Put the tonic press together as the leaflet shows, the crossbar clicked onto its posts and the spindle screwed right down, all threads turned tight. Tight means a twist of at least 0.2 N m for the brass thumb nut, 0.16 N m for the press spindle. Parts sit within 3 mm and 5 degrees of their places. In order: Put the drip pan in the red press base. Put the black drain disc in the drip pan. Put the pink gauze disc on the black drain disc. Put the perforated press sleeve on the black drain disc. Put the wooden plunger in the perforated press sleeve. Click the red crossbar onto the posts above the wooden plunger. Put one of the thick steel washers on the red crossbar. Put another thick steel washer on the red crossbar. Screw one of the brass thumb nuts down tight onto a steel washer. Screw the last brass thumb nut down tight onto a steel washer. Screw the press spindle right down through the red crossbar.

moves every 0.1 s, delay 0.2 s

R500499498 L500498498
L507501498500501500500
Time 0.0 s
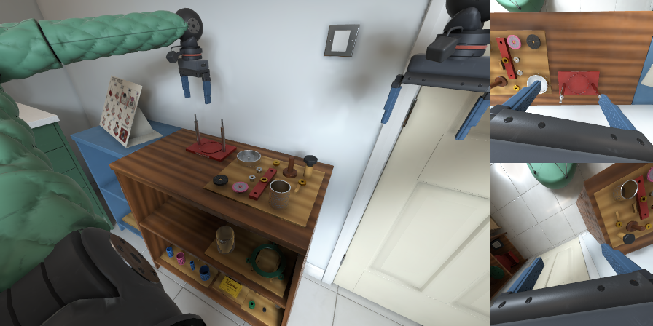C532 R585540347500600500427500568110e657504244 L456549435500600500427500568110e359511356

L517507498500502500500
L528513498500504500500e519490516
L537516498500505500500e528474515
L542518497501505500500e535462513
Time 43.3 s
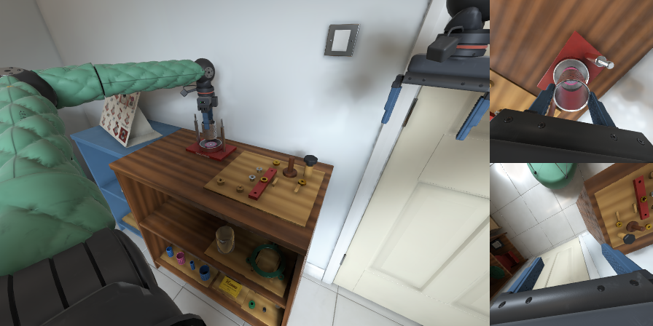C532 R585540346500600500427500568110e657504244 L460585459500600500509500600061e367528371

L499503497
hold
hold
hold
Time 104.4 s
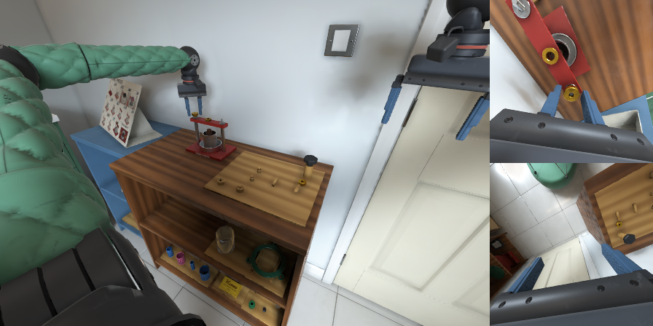C532 R585540346500600500427500568110e657504244 L444574468499600500409499458038e367515367

L499497498501477500500
L500497498501506500500
L500498498500531500500
L500498498500548499500
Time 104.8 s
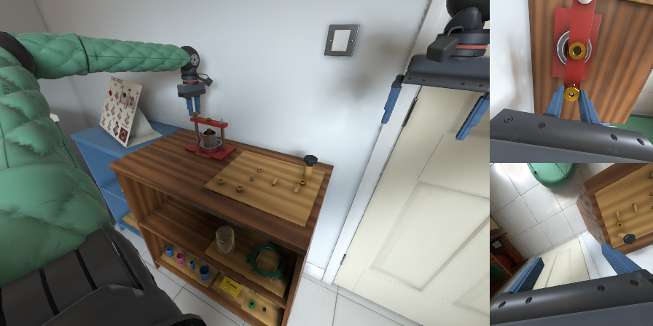C532 R585540346500600500427500568110e657504244 L444574468499600499441499419027e369508366

L500498498500555499500
L500498498500557500500e501516508
L500498498500557500500
L500498498500557500500
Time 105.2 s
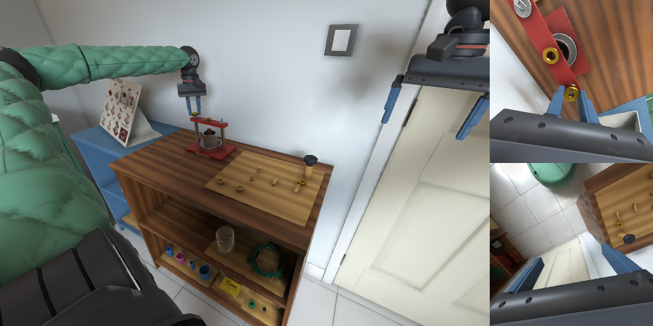C532 R585540346500600500427500568110e657504244 L444574468499600500403499476027e367516367

L500498498500556500500
L500498498500557500500
L500498498500557500500
L500498498500557500500
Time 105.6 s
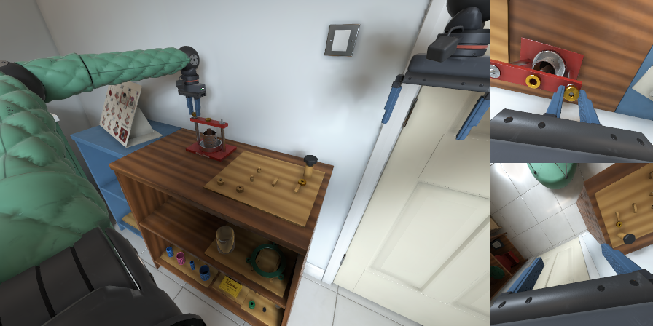C532 R585540346500600500427500568110e657504244 L444574468499600501417499555027e365523368

L500498498500557500500e504504505
L499498498500557500500
L499498498499556500500
L499498498499557500500
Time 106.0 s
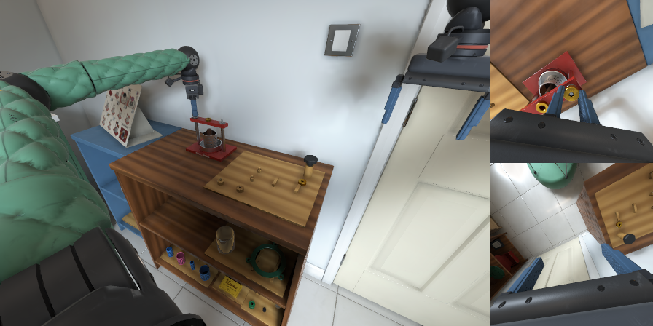C532 R585540346500600500427500568110e658504244 L444574468499600501485499599027e365529369

L500498498500557499500
L500498498500556499500
L500498498500557500500
L500498498500557500500
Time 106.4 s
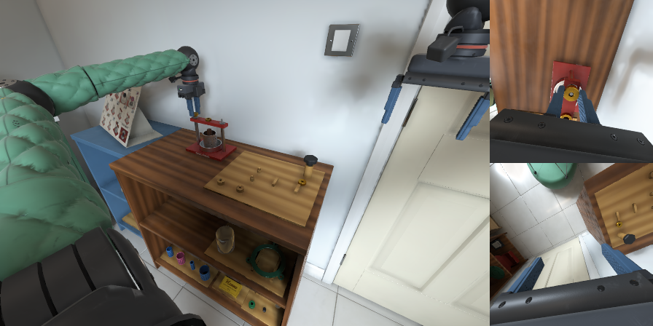C532 R585540347500600500427500568110e658504244 L444574468500600500563500578027e364534370

L500498498500556500500
L499498498500557500500
L499498498500557500500
L500497498500553500500
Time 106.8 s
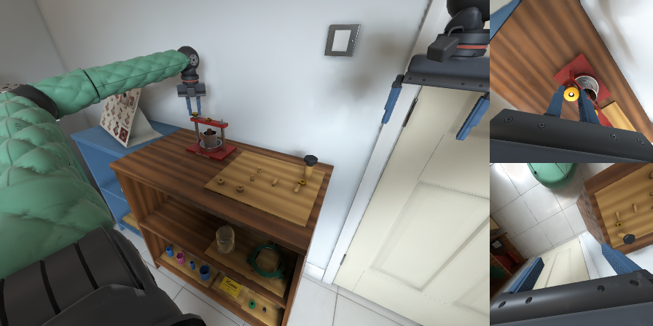C532 R585540347500600500427500568110e658504244 L444574468500600500600500505027e364536371

L500497498500533500500
L500497498500512499500
hold
hold
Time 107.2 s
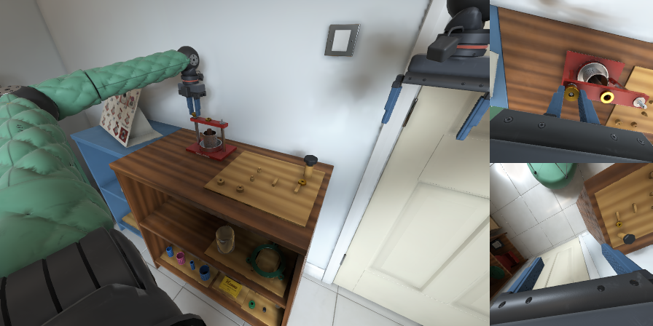C532 R585540346500600500427500568110e658504244 L444574468500600499585500447027e365537371

L500498498500500500500
hold
hold
hold
L500498498500492499511
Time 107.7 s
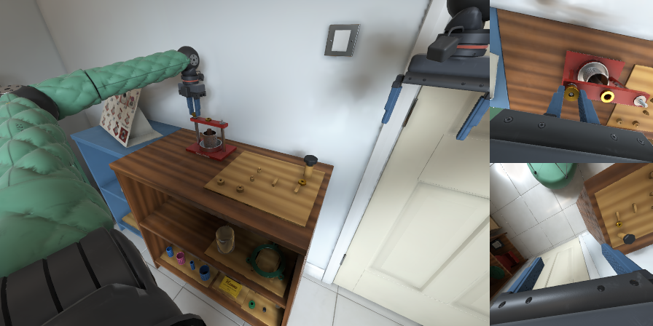C532 R585540346500600500427500568110e658504244 L444574468499600499585500447027e365537371

L500498498500482499500
L500498498501466500500
L499497498501452501500
L498497497500444500500
